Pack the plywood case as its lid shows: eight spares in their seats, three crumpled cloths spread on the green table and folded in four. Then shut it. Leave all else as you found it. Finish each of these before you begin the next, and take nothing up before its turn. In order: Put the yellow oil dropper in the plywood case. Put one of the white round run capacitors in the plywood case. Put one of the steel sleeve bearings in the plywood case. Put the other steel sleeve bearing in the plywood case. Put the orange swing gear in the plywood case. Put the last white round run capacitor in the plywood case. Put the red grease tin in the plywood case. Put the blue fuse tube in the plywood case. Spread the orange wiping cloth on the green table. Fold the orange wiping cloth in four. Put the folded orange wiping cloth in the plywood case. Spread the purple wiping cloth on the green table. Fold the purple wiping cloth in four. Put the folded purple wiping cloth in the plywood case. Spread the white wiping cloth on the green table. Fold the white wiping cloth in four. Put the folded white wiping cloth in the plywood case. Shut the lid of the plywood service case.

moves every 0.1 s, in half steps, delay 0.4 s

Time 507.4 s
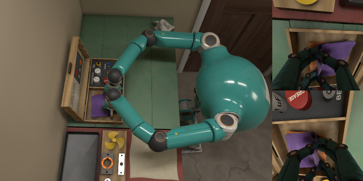C564 R480827395490599496599510498000t500493643i512509645m488509645e528773459 L479828374491599505400490502000t500507643i512493644m488492645e535765317

R501502498 L500502500501502498500t500501500
Li500499500
hold
hold
R504488501t500499500i500502500m500502500 L504488501t500501500i500498500m500498500
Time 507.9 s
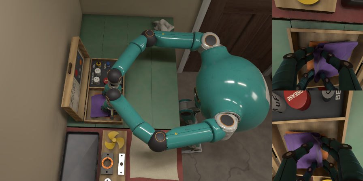C564 R480827395491599495600509498021t500480646i512518647m488518647e528773459 L479828374491599505400491502021t500520645i512482646m488482646e535765317

R510476502t500498500i500503500m500503500 L510476500t500503500i500497500m500497500
R515466503500500497500 L516466499498498499500
R519462501t500498500m500502500 L520462497
R520460502501500496500 L521460495500500497500
R519458504i500501500m500501500 L520460492t500501500i500499500m500499500
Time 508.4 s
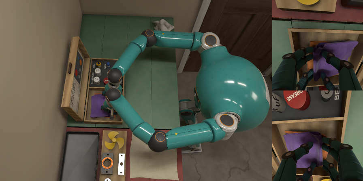C564 R481825395491599495600509498024t500479646i512520647m488520647e529772459 L480826374491599505400491503024t500521646i512480646m488480646e535764316

R520458507501500496500 L519458494501500496500
R518458510t500499500i500501500m500501500 L517458490
R516460512500500497500 L515458489500500497500
R515460510499500494500 L516460487498500496500
R511466508e504478508 L512468489
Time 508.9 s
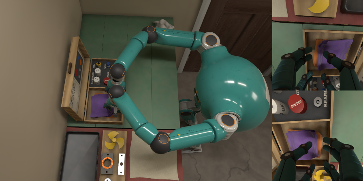C564 R487814396494600496600506498028t500477646i512522647m488522647e529767462 L485816372493600505400493502029t500523646i512478646m488478646e537759313

R510476507 L509476494500500497500
R505488503 L505488496
hold
hold
hold
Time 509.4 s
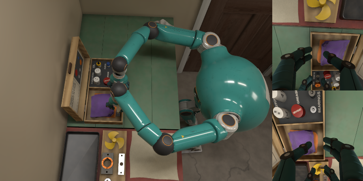C564 R490805399496600495600504498030t500476646i512523647m488523647e530762464 L489806370496600504400496502029t500524646i512478646m488478646e539754311

B495500499
B483500495
B468501490
B457502487
B456502487
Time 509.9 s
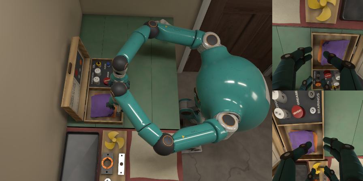C564 R491805399497600495600503498030t500476646i512523647m488523647e531762464 L489806370497600504400496502029t500524646i512478646m488478646e540754311

B466501490
B483500495
hold
hold
hold
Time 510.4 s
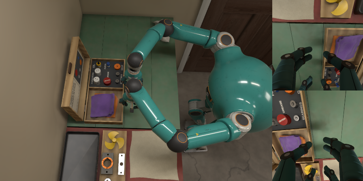C564 R512804405496600495600504494030t500476646i512523647m488523647e553762468 L509805375496600504400496506029t500524646i512478646m488478646e556754314

hold
hold
hold
hold
R511496520500508500500i500501500m500501500 L505496493500508500500t500501500i500499500m500499500
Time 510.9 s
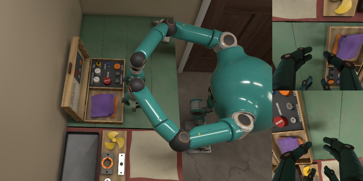C564 R511804405496600495600504494030t500476646i512523647m488523647e554762468 L509806375497600504400496506029t500524646i512478646m488478646e556754315

R524492542501516498500t500499500 L512492486498516499500
R535488561502522497500 L515490482497522498500
R543486572502526497500t500498500i500502500m500502500 L518488478496526499500t500501500i500499500m500499500
R545484575502528497500 L518488474496528499500
R546484577502528497500t500498500e533486572 L520488475497528498500t500501500i500499500m500499500
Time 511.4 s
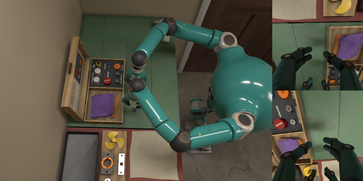C564 R514804409496600496599503488030t500476646i512523647m488523647e555762473 L510805374497600504401497512030t500524646i512477646m488477646e557754313

R545484578502528494500e537486570 L523490475497528498500i500499500
R545486578502530494500i500501500m500501500e540488568 L523490475497528498500t500501500i500499500m500499500
R544492577502530497500e545494568 L522492476497528498500
R542494579501530498500t500499500i500501500m500501500e550492567 L521494478498526499500
R541500580501532498500 L518496481498524499500
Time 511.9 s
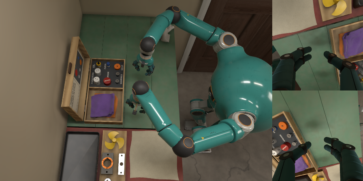C564 R525800429498600499593501464035t500473646i512525647m488525647e563759493 L515802368499600501407498536032t500525646i512476647m488476646e560752307

R541504580500534497500i500501500m500501500 L519498484498522499500t500501500i500499500m500499500
R541508580500532497500 L518498485500522500500
R541508580501532498500t500499500i500501500m500501500 L518498485500522500500
R541508580501534498500 L519498484500520500500
R540508582500534500500i500501500m500501500 L519498484500520500500m500499500
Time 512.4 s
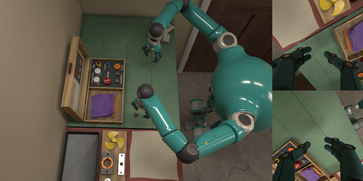C564 R537799451500600500578500438037t500472646i512526647m488526647e577758511 L521801362500600500418500557034t500526646i512475647m488475646e563752302

R540508582500532500500 L519500484500522500500
R540508582500532500500 L520500482500522500500
R540508582501534498500 L520500482498522499500
R541508580501534498500t500499500i500501500m500501500 L520500482498522499500t500501500i500499500
R541508580501532498500 L519500484501522498500
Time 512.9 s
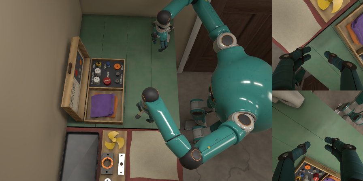C564 R548801472500600499556500417039t500472646i512527647m488527647e598757526 L526800358499600500431500572036t500527646i512474647m488474646e566752296

R543508582500532500500 L520500485501520498500
R542508583500532500500e586490507 L520500485500520500500
R540508579502532501500 L519500484500520500500m500499500
R531506563502526501500 L515500486500518500500
R524504546501520498500 L511500491500512500500
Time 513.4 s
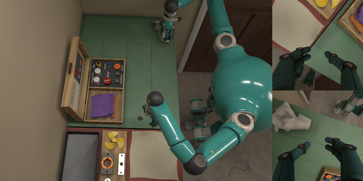C564 R559804494500600499528499404040t500471646i512528647m488528647e622753532 L531800354500600500447500585037t500528646i512474647m488474646e569753291

R512502525 L506502495498506499500
hold
R500500500
hold
R501502498500502500500
